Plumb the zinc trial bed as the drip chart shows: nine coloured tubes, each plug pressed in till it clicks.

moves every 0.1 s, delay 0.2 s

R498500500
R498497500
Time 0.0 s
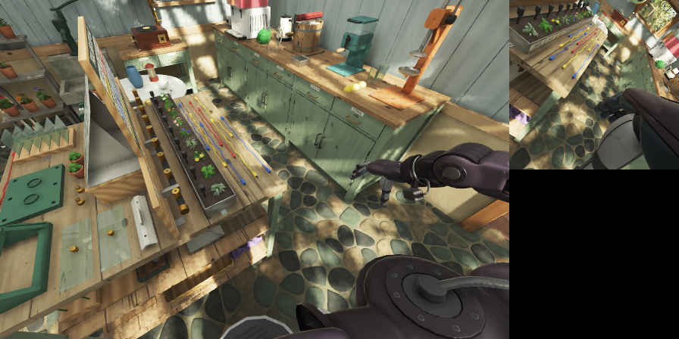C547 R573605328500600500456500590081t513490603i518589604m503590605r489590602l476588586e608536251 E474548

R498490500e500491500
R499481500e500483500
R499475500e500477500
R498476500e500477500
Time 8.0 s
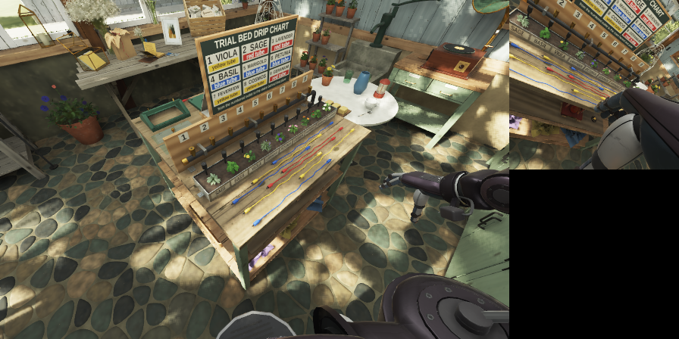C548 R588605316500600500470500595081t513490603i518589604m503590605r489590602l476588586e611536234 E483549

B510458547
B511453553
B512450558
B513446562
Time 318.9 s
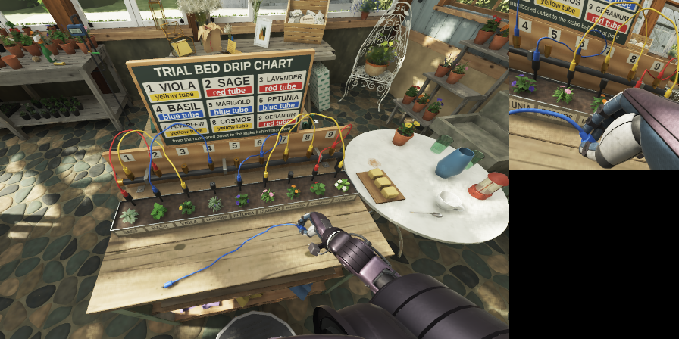C548 R537648321455587521511482598007t512528604i520547606m505549605r491535547l482535542e592605233 E483549

R517490532505507518500
R515491531505507518500
R513492531505507518500
R511493530505507518500
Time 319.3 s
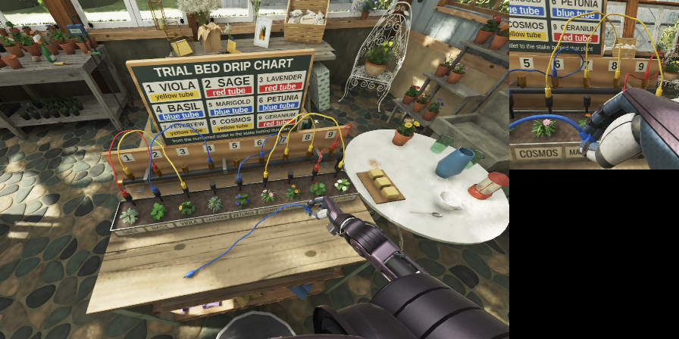C548 R544643333438572532525480595007t512528604i520547606m505549605r491535547l482535542e594604238 E483549

R509494529505507518500
R506495529505507517500
R503497529505507518500
R500498530505507518500
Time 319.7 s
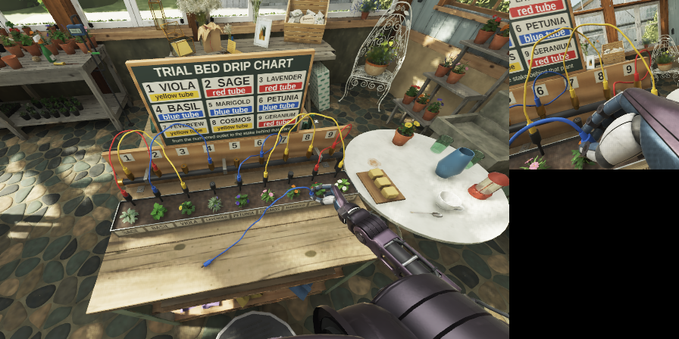C548 R549639346425552542539482590007t512528604i520547606m505549605r491535547l482535542e594605246 E483549

R495499532505507518500
R489501534505507517500
R480504537504506514500
R474507538503504511500
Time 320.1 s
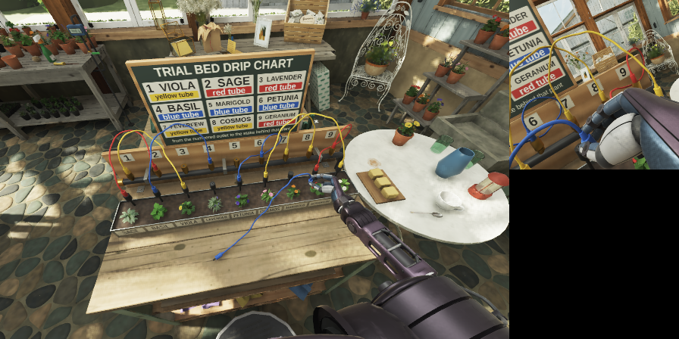C548 R549637358420529552551487585007t512528604i520547606m505549605r491535547l482535542e589609255 E483549

R473510534501503507500
R477511527
R485512517
R492510509500500500500
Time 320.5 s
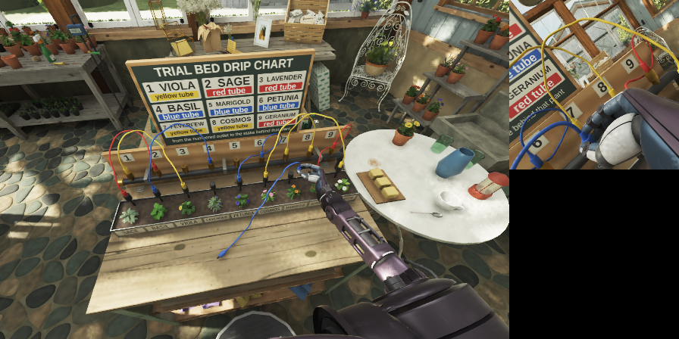C548 R541640373420512558558492581007t512528604i520547605m505549605r491535547l482535542e577616268 E483549

R497506503
R498502500
hold
hold
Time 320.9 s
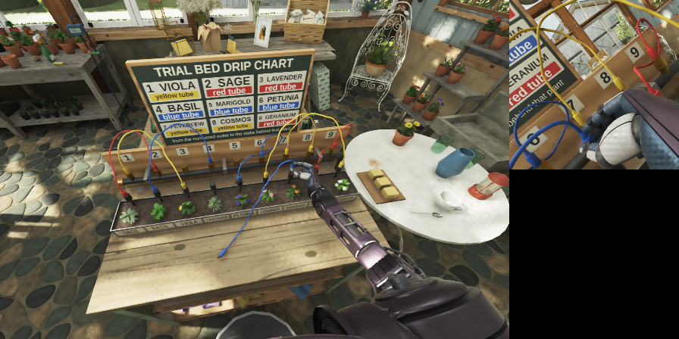C548 R537644378420512558558493581007t512528604i520547605m505549605r491535547l482535542e572617274 E483549

hold
R500501499498501498500
R500502499496501496500
R500503498496500496500
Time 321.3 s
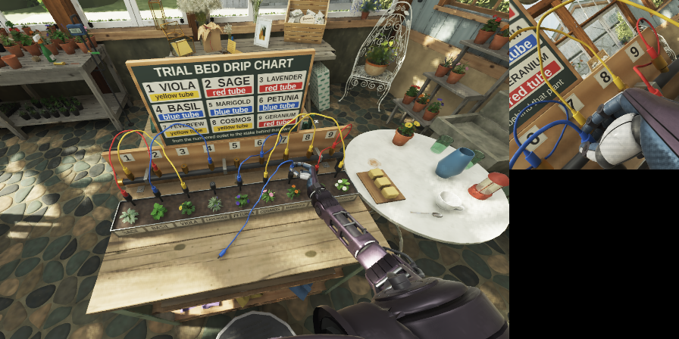C548 R537644378420512558558493581007t512528604i520547605m505549605r491535547l482535542e572617274 E483549

R500503499497500497500
R500505499
R499505499
R499505499
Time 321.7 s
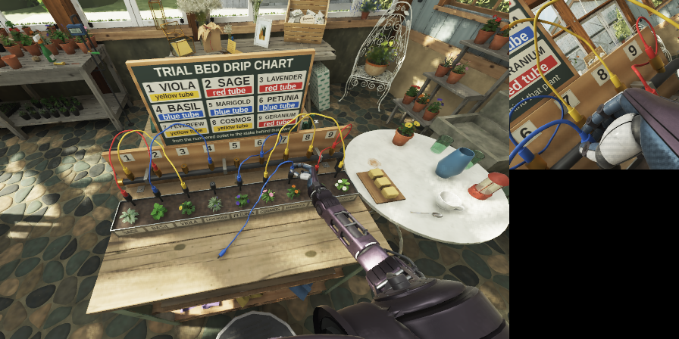C548 R537645378421519558558494581007t512528604i520547605m505549605r491535547l482535542e572617273 E483549

R498505499
hold
R499504500
R499503500
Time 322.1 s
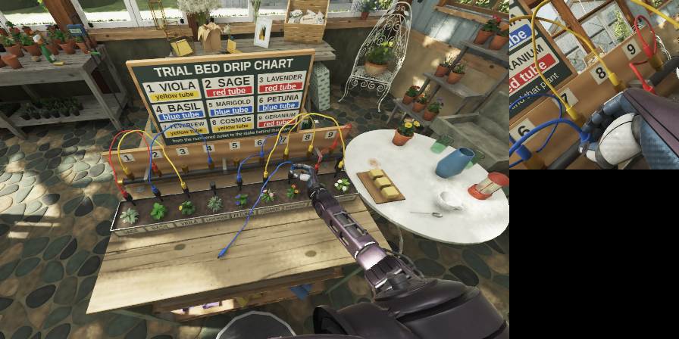C548 R537647378421518558558494581007t513528604i520547606m505549605r491535547l482535542e572617274 E483549

hold
hold
R498504499t502523491i497487495m500488494r500501500
R498506498t503525489i497486494m499487493
R498508498t503525489
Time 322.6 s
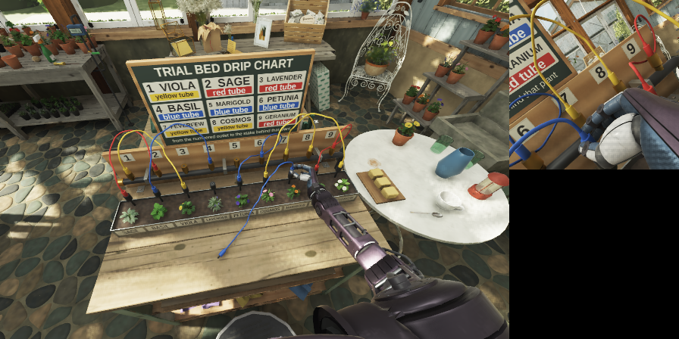C548 R537647378421519558558494581007t513528604i520547606m505549605r491535547l482535542e572617274 E483549

R497509498t502525489i496485494
R497510499i495486494m501487494
R497511498
R497512498
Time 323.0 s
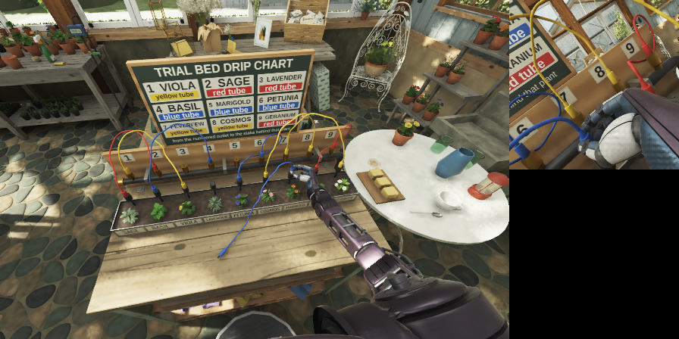C548 R537648378421518559559493581006t515529604i523547606m503549605r492536547l482535542e571617275 E483549

R496513498
R496512499
R496513498
hold
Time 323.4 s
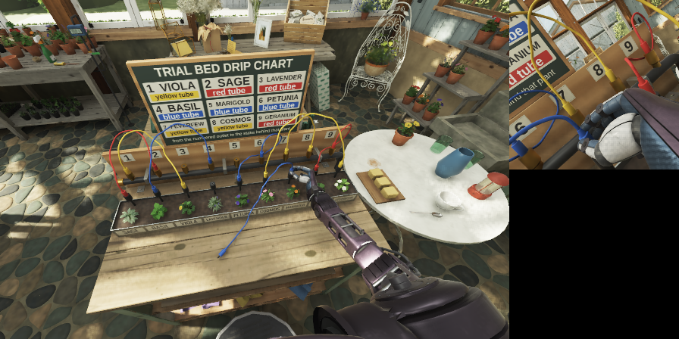C548 R537649378421517559559493581006t516530604i523549606m505550606r492536547l482535542e570617275 E483549

R497512499
hold
hold
R498506499
R499501499t499518492i495487495m499488495
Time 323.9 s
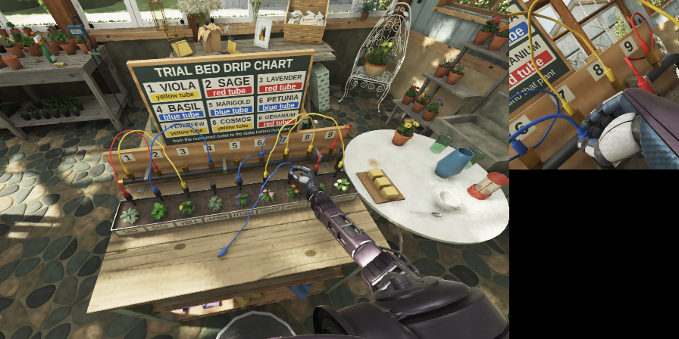C548 R537650379421517559559492581006t517531604i524550606m505550606r492536547l482535542e570617277 E483549

R499501499t500506498i498496499m500496499
Rt501499500i500502500m500501500
Rt501498500i500504500m500503500
R498501499t500496500i500505500m500505500
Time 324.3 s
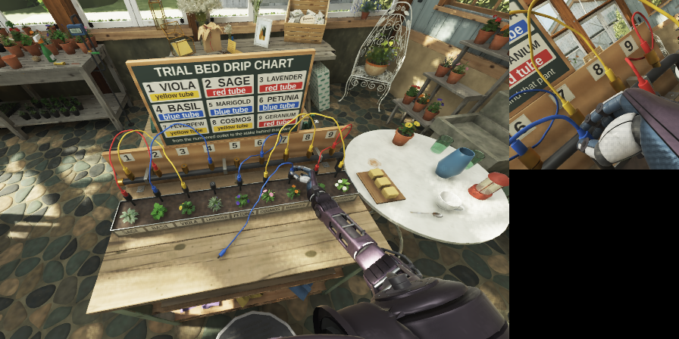C548 R538649377421519559558494581008t516530604i523550606m505551606r492536547l482535542e571617274 E483549

Rt498494500i498506499m500505499r500499504l501498502
Rt497496500i498504498m500502499r500499503l500498504
Rt497498500i497501499r500498506l500499503
R500499498t498497500i498501500m500501500r500500503l500500505
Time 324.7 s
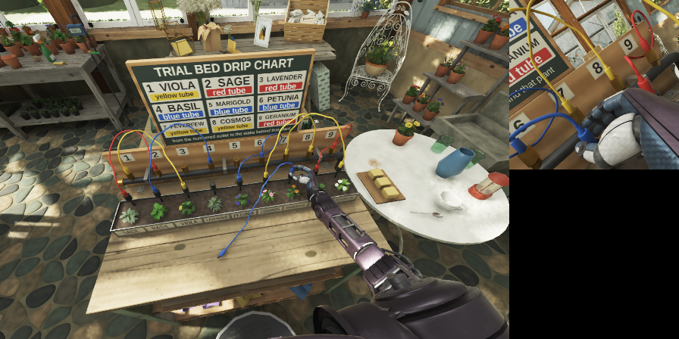C548 R537650377421519558558494581019t516525604i522556606m505556605r492535549l482534544e571617274 E483549

R506496493t498497500i499500500r500500503
R514492486r500500502
R519488476500499499500r500499502
R520484467501497497500l500500501
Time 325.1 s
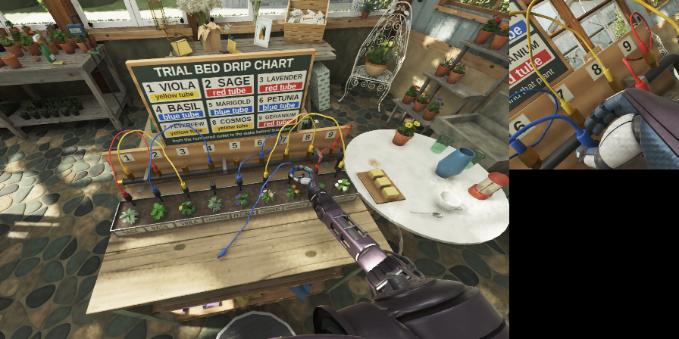C548 R539649376421519558558494581022t513522604i520557605m505557605r492535553l482533549e572617273 E483549

R516483457501493493500r500500501
R510483450501490490500
R501487450502488487500
R494491454502486486500
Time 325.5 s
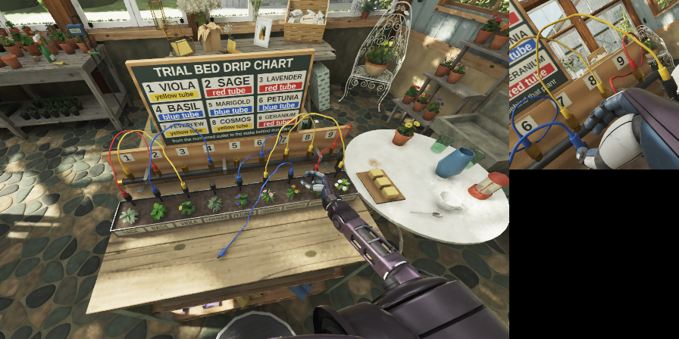C548 R546644364420523555555491583023t513521604i520557605m505557605r492534555l482533550e583614261 E483549

R487495461502485485500
R484497466501485485500
R480499470501486484500
R477499472502485484500
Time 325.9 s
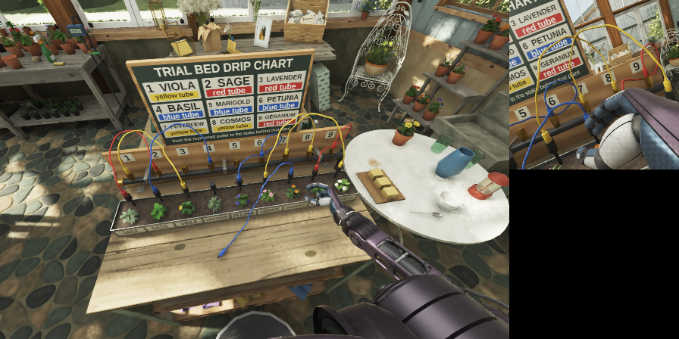C548 R544640344417539540534480592023t513521604i520557605m505557605r492534555l482533550e594604250 E483549

R474500475502485484500
R472501477501485485500
R469501480501486485500
R466502481501486485500
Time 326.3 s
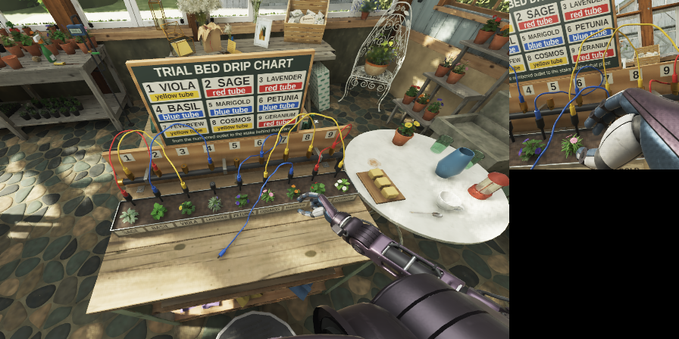C548 R536641333421556525511473596023t513521604i520557605m505557605r492534555l482533550e599598248 E483549

R463502483502486484500
R461503485501485484500
R458503487501485484500e494504527
R457504488501486485500e490507531
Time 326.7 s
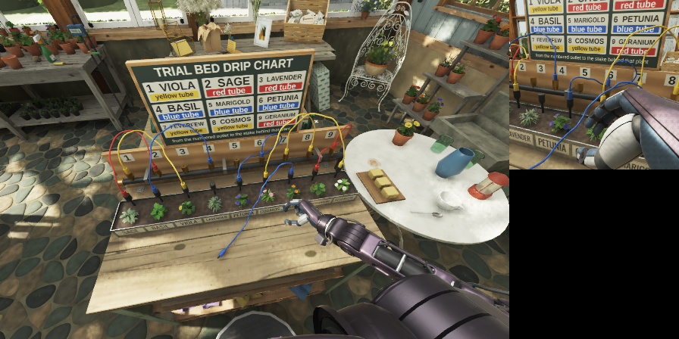C548 R524642326430570513490471595023t513521604i520557605m505557605r492534555l482533550e599598251 E483549

R455505489501486485500e484513532
R454506490501486485500e478517532
R453507491501486485500
R453508491501486484500
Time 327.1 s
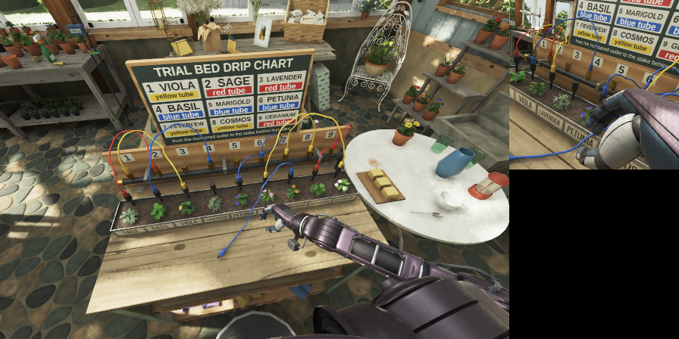C548 R506644320447585501463475589023t513521604i520557605m505557605r492534555l482533550e595602261 E483549

R453511492501486484500
R454513492501486485500
R457516493501486485500
R461520494501486485500
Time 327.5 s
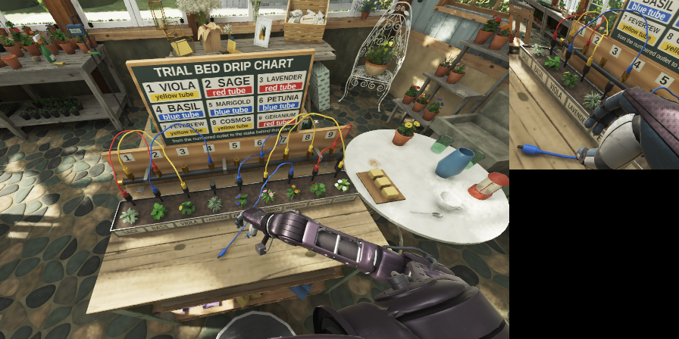C548 R488649316467594494442484580023t513521604i520557605m505557605r492534555l482533550e581611273 E483549

R469526495502487486500
R477530496501489488500
R487528497501493492500
R494522498501496496500
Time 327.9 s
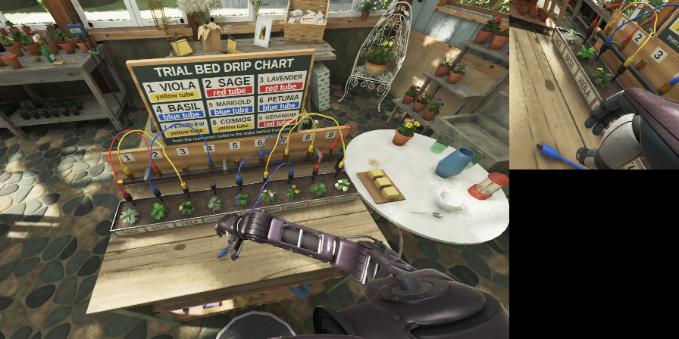C548 R476657314485599492428495569023t513521604i520557605m505557605r492534555l482533550e564617282 E483549

R499513499
hold
R499500499500500500500
hold
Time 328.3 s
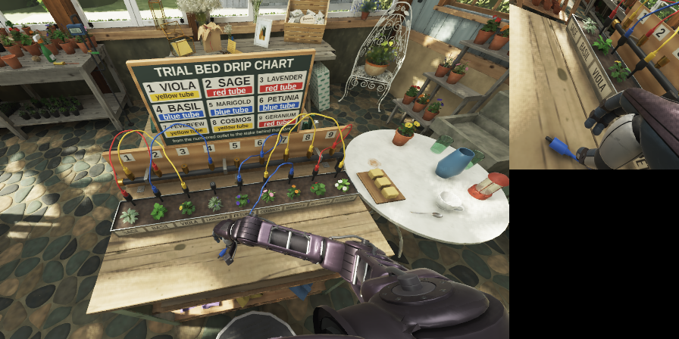C548 R473666313493599492422500563023t513521604i520557605m505557605r492534555l482533550e559618283 E483549

hold
hold
R497509497t500503500i500497500m500497500
R496519495t500504500i499498500
R495525493t500502500i500498500
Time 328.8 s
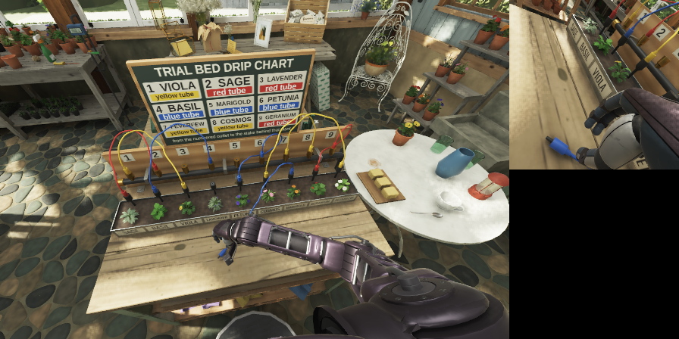C548 R473666313493599492422500563023t513521604i520557605m505557605r492534555l482533550e559619283 E483549

R496525495t500505499i499498500m500497499
R497522496t500499500i500501500m500499500
R498517498t500504499i500498499m500498499r500500499l501500499
R499513498t500498501i501500500m500501500r500499500l501500500
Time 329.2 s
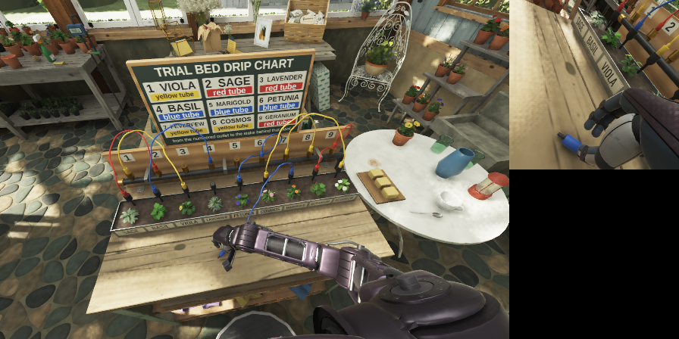C548 R472674311493599492422500563016t513525604i520554605m505554605r492534555l482533550e556621280 E483549

R499509499r500500501
R499505499i500501501m500502501r500500501
hold
hold
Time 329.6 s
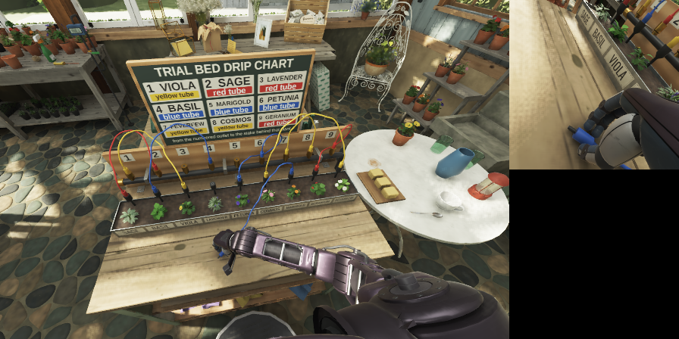C548 R471680311493599492422500563016t513525604i520554605m505554605r492533555l483533550e555622279 E483549

Rt500506500i500494500m500496501
Rm500496500
Rt500506500i500494500m500495500
Rt500502499i499498499m500499499
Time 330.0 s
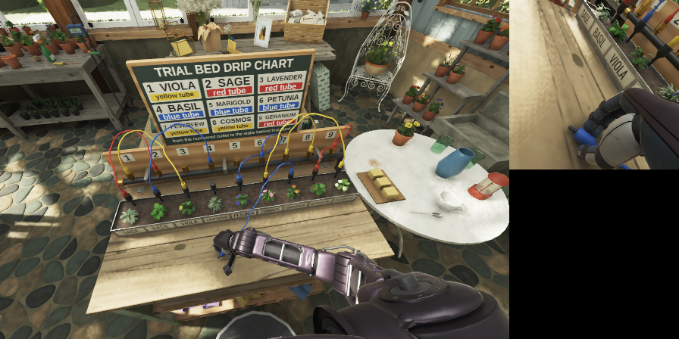C548 R471680311493599492422500563016t513525605i520553606m505553605r492534556l483533550e554622279 E483549

Rt501508497i499495498m500497498r500500499l500500499
Rt502515494i499493497m500494497r500500497l500500498
Rt502518493i499491497m499492497
Rt502517494i498491497r500500497l500500498
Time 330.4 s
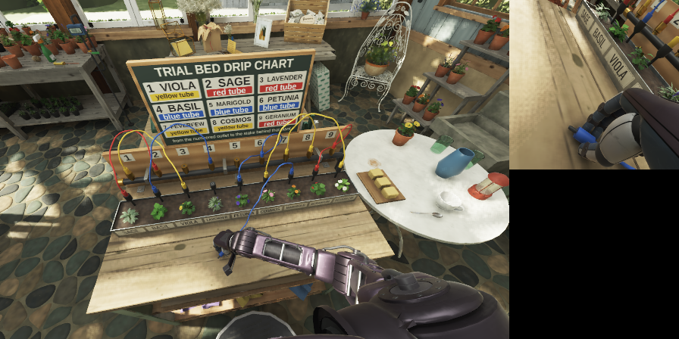C548 R471680311493599492422500563011t512527605i520550606m505551605r492534556l483533550e555622279 E483549

Rl500500498
Rt502513496i498492498m500494498r500500498
Rt501511497i499493498m501496499r500500498l501500498
Rr500500498
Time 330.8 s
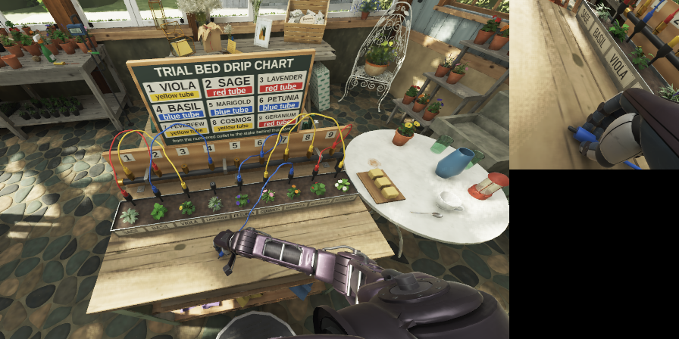C548 R471680311493599492422500563009t512529604i520550605m504550605r492534552l482533547e555622279 E483549

R499496499500499499500r500500498l500500498
R499488499501498499500t502514495i498493497m500495497r500500498
R499477500503496498500t502512496i498494498m499495498r500501498l500501498
R500468501506494497500
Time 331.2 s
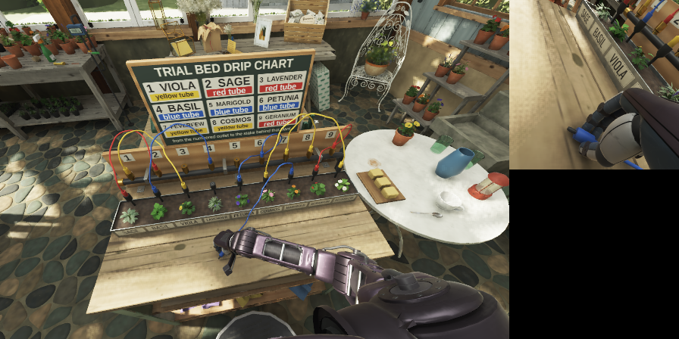C548 R471680311494599492422500563009t512528604i521550606m506551605r492533550l483533545e555622279 E483549

R500464501510491495500e508490515
R501463502513488494500t502513495i499492497m500494497r499501499l500501499
R501466504515487494500t502514495i498491497m500493497
R502469505515488494500t503516494m500492496r500501499
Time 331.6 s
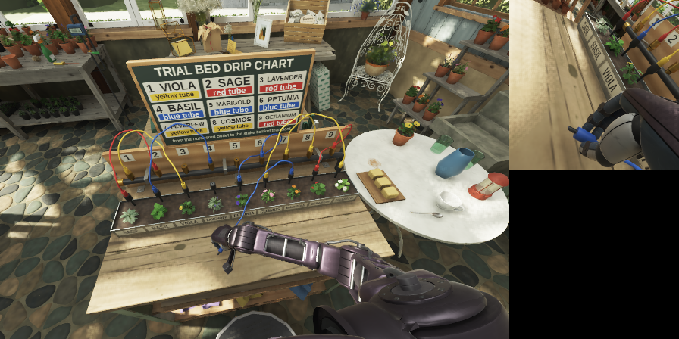C548 R472669311498600500418498557009t512529604i520550606m505551605r492534548l482534543e557620282 E483549

R503473506516489494500t503514495i498492497m500494497r500501500
R503475507517490495500t502511497i499493498m500495498
R503477509518490495500
R504479511518492496500
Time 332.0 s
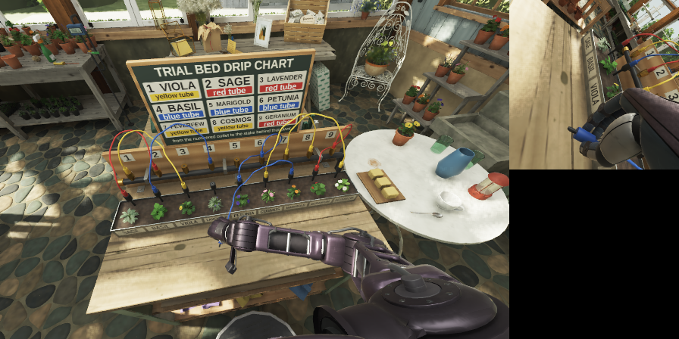C548 R473657314504598518410495543009t512529604i520550606m505551605r492535547l482535543e559616288 E483549

R504481512519493496500
R503482514519494496500
R502483516520495496500
R502484519520497496500
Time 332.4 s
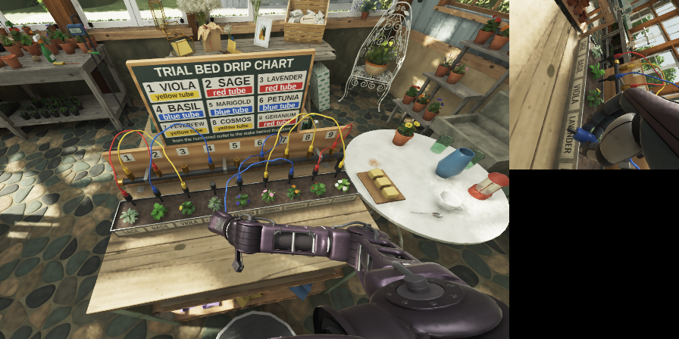C548 R475647319506589545405492529009t512529604i520550606m505551605r492536547l482535543e562613290 E483549

R501485521520499496500
R500486524520500496500
R499487528521502496500
R498488532521503496500
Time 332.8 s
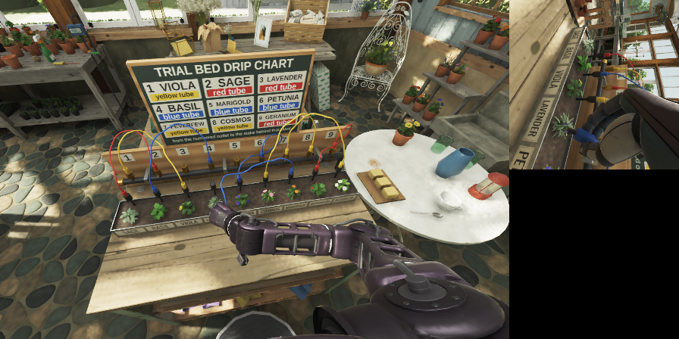C548 R476640327508573568403490522009t512529604i520550606m505551605r492536547l482535543e562612291 E483549

R496489535520505496500t503513496i498493497e488499507
R495490539519506495500t503515495i498492497m500494498
R495492543518507494500t504517494i498491496m500493497
R495494548518508494500
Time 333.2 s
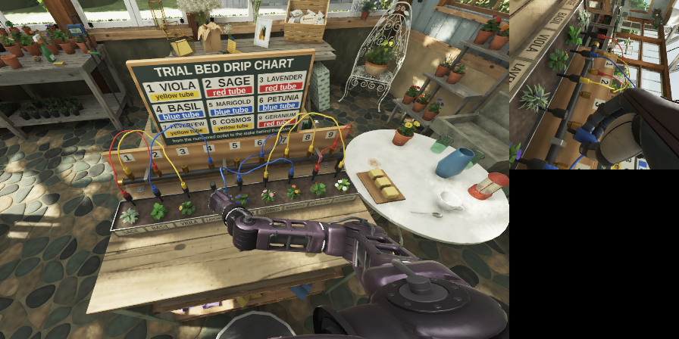C548 R476635341514551585403489522009t512529604i520550606m505551605r492536547l482535543e559612293 E483549

R497495552517509494500
R499498555515509495500t503516494
R502501554511508495500e475492515
R506504552508506496500
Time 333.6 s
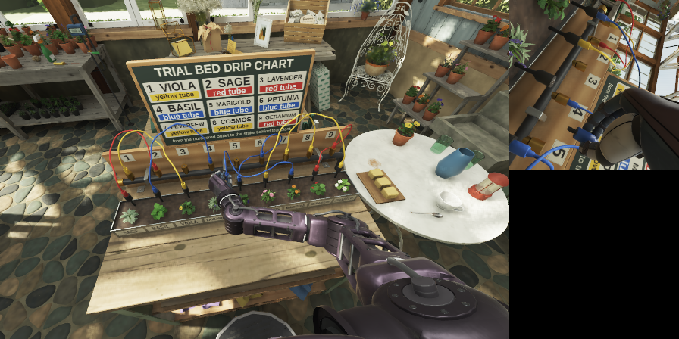C548 R475631360527527592405491531009t512529604i520550605m505551605r492536547l482535543e550612297 E483549

R508507547505504497500
R509510540503502499500
R508511529
R506511517
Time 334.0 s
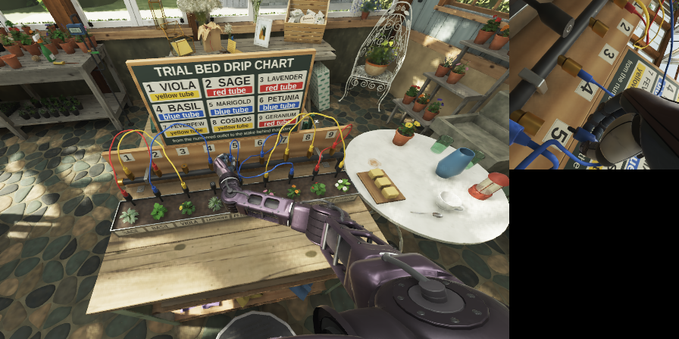C548 R477632380537514592408492538008t512529604i520550605m505551605r492536547l482535543e541608302 E483549

R503509507
Rt502511496i499493498m500495498
hold
R499499499
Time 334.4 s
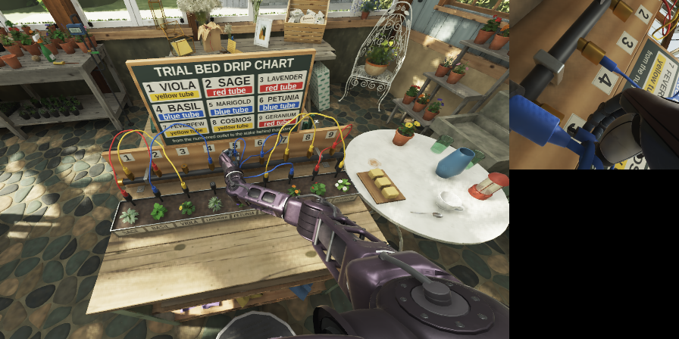C548 R480636389537513592408492538008t512529604i520550605m505551605r492536547l482535543e536607303 E483549

hold
R499500499
R500502499500501500500
R500505499
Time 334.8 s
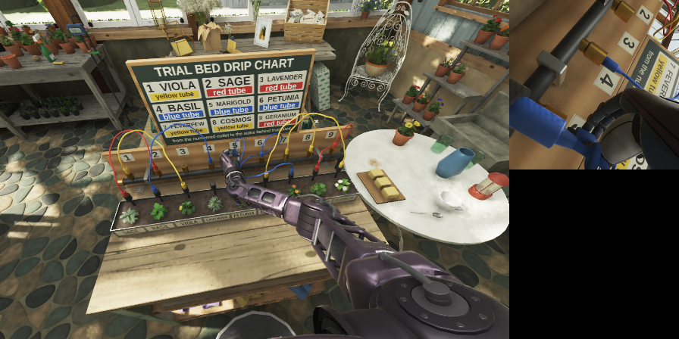C548 R480637389537513592408492538009t512529604i520550605m506551605r492536547l482535543e536607303 E483549

R500506499
R499506499
R499505499
R500505499t501512496m499494498
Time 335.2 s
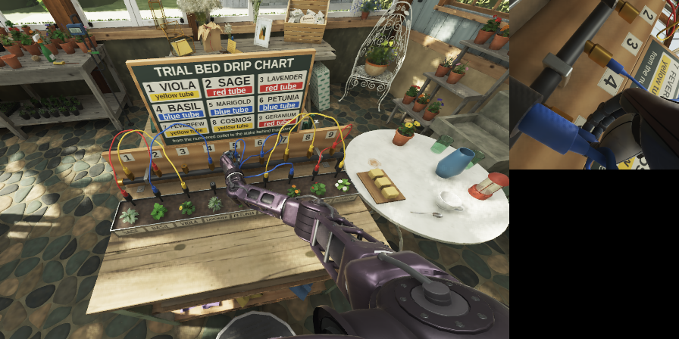C548 R480639390538513592408492539009t513529604i520550606m506551605r492536547l482535543e535607303 E483549

Rt502514495i498492497m499493497
Rt502515495
Rt503516495i498491497
hold
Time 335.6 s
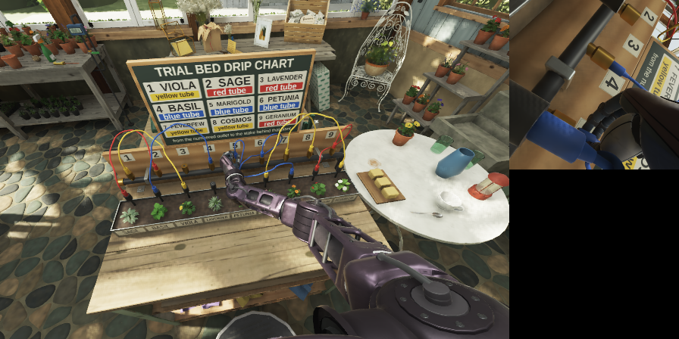C548 R480640390538513592408491539008t511529604i520550605m505551605r492536547l482535543e534608303 E483549

Rm500492497
R501503499t504523490i498487495m500488494
R501505499t505525488i498485494m500486493
R501507499
R502508498
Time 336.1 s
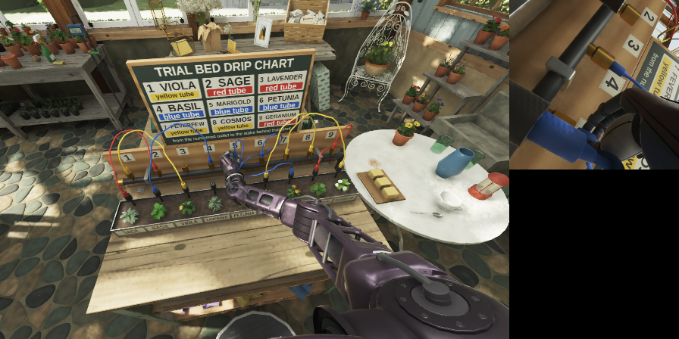C548 R480640390538513592408491539008t511530604i520550606m505551605r492536547l482535543e534608303 E483549

R503510498
R503512499
R504513499
R504515499
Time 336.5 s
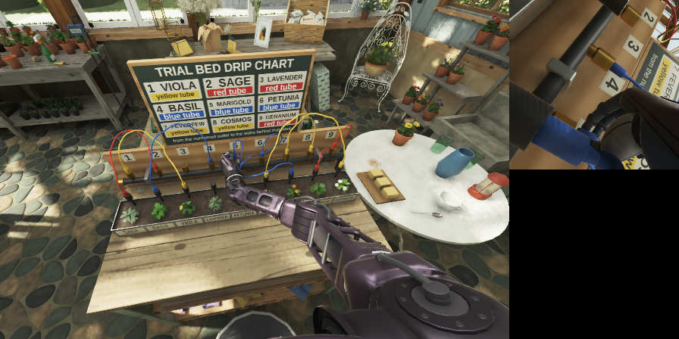C548 R480640390537512592408491539007t510532603i521550606m505552606r492536547l482535543e533608303 E483549

R504516499
R504517499
R503513500
hold
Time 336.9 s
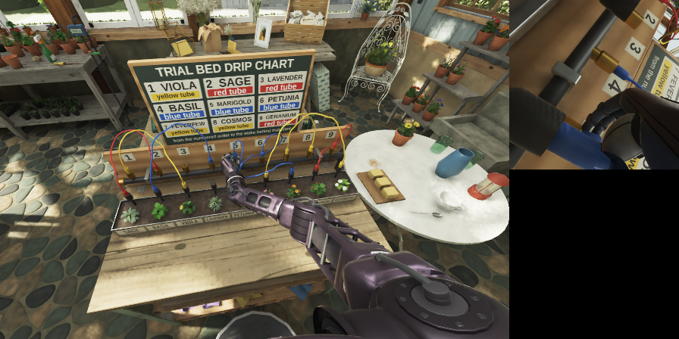C548 R480642390537512592408490539006t504533602i521550606m506554606r492536547l482535543e532608303 E483549

hold
R501505500499500499500
R500501500500501500500t513521491
R500500500t512514495i497491497m499488495r500500501l500500501
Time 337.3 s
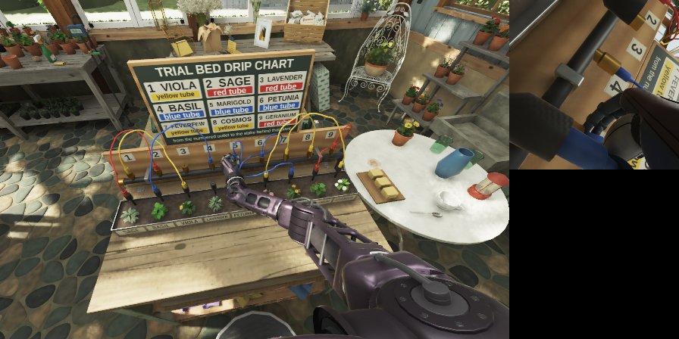C548 R480643390538512592408490539005t502533602i521549605m506554606r492536547l482535543e531608303 E483549

Rt510500500i499500499m499497498r500499505l500499503
R500501499t508491502i499507500m499503499l501498506
Rt509490502i500508500m500504499r500499506l500499504
Rt507491501i499507500m500504499r500499504
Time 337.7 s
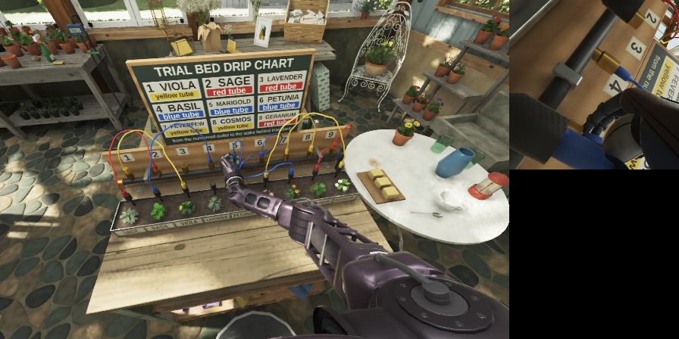C548 R480642389538512592409490539008t504531602i521549605m506553606r492535549l482535544e531608302 E483549

Rt505493501i499503500m500502500l500500501
Rl500500501
R500498499500500499500l500500501
R500494499500499497500l500500501
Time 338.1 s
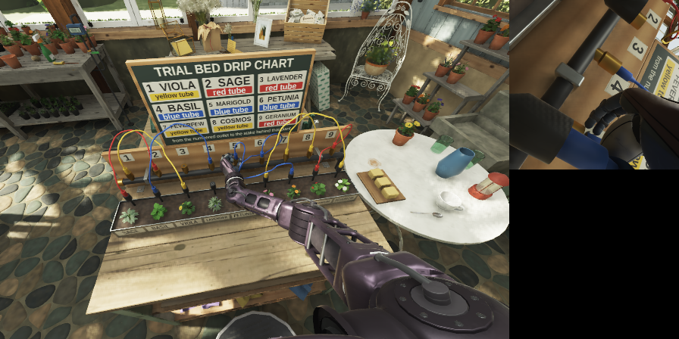C548 R480643389538512592409490539024t514520604i520558605m505557605r492534555l482533548e531608302 E483549

R499489500499499494500t500501500
R499487500498499493500t499501500
R499488500498499494500t498502499
R499493500t498502499l501500501
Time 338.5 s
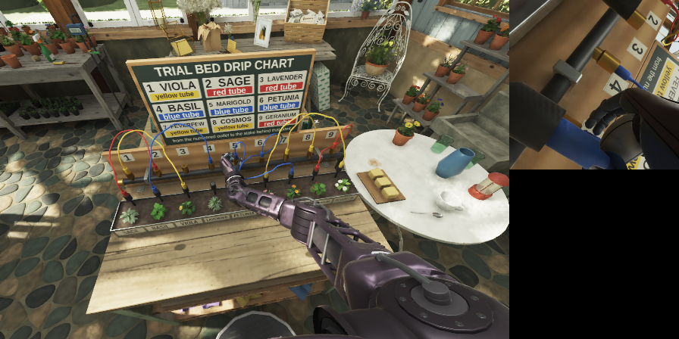C548 R480641389538511592408494539026t515519605i519558605m505557605r492534555l482533549e533608302 E483549

R499497499500500498500t499502500
hold
Rt499504500i500496500m500496500
Rt499505500
